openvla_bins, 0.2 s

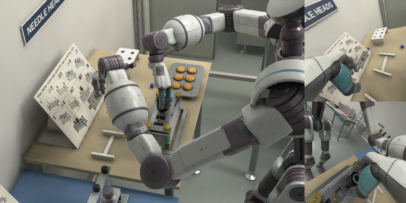R 46 -5 1844, 1 77 64, 12 63 -77, 48, tips 20 20 154, 34 88 155, 9 89 155. L -202 -26 1850, 2 77 64, 61 50 -62, 38, tips 21 -29 153, 34 -87 154, 9 -87 154. Base. Camera 1349, -3 -77 -64

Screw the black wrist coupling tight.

129 128 128 130 180 170 69 129 138 127 128 124 128 128 124 128 128 128 128 128 128 128 82 128 128 128 128 128 128 128 128 128 128 128 128
